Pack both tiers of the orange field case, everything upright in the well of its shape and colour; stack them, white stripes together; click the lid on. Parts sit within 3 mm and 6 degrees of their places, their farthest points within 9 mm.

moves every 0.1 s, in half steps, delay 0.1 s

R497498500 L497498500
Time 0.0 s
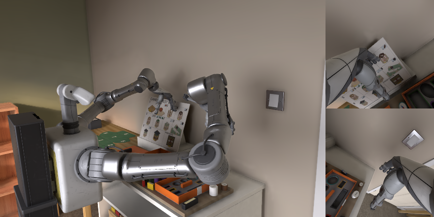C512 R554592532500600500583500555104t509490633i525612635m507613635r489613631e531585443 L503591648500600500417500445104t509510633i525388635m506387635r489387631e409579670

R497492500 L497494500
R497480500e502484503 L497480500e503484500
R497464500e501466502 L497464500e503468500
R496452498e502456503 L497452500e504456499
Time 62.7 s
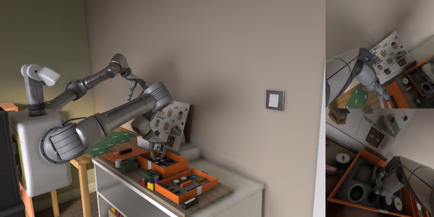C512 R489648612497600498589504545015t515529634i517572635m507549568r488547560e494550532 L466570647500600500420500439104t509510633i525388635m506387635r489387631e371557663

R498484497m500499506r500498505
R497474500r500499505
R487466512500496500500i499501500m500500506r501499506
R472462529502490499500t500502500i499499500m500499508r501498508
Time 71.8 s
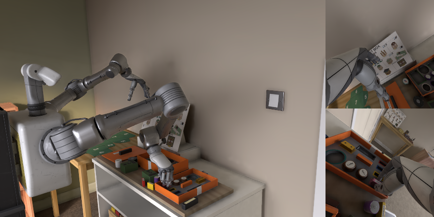C512 R499653546497600504559505420004t516536634i517562635m507549568r488547560e507548503 L466570647500600500420500439104t509510633i525388635m506387635r489387631e371557663

R500494497m500500501r500499501
R499490498i499503500m500499505r500498505
R498480497m500497506r501497507
R497472500500498500500i499502500m500499505r501497507
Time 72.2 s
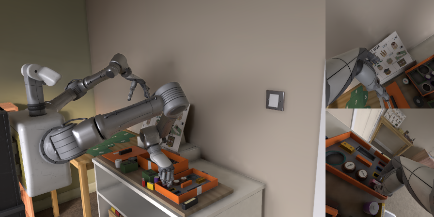C512 R499652546497600504559505420007t516534634i517566635m507549569r489546562e507547503 L466570647500600500420500439104t509510633i525388635m506387635r489387631e371557663

R490468507499484498500t500500501m500498505r500499506
R482466516499468498500t500498501i500502500m500498504r500500504
R473470528499454498500t499494500i500506500m500499504e481470525
R470478533498446497500t499493500i500507500
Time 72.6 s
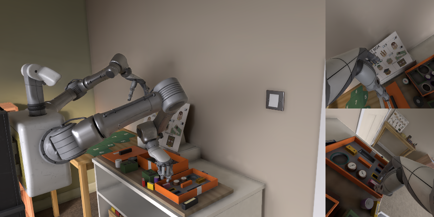C512 R498645547498600503569504428007t516533634i517568636m507545576r489543570e505542502 L466570647500600500420500439104t509510633i525388635m506387635r489387631e371557663

R467486535498442497500m500501502r500500501
R468492534498442497500
R472498526498450497500m500501502
R479502519500462497500
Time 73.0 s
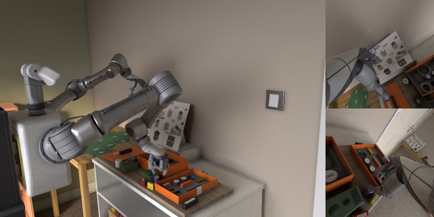C512 R491642555499600500593501462018t515527634i517575636m507546579r489543571e501537509 L466570647500600500420500439104t509510633i525388635m506387635r489387631e371557663

R488508511502480499500
R495512504500492500500
R499510498
R499504498
